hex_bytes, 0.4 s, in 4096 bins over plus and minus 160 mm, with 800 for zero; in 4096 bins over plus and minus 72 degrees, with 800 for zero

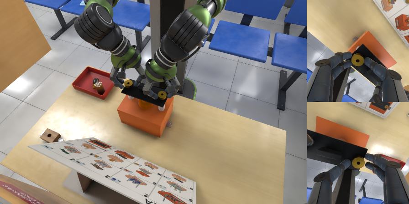R -95 502 430, -5 100 -1, -100 -5 -1, 34, tips 0 -26 145, 12 25 147, -12 25 147. L 20 501 379, 5 100 2, -96 6 -27, 28, tips 0 23 144, 12 -23 146, -12 -21 146. Base. Camera 693, -1 82 57, 100 2 0

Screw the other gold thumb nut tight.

8028037F980080C6A6BA48008008008008008008008008008068107FF7F67EF6D0BE180081480D8007E980E8007E580D800800800
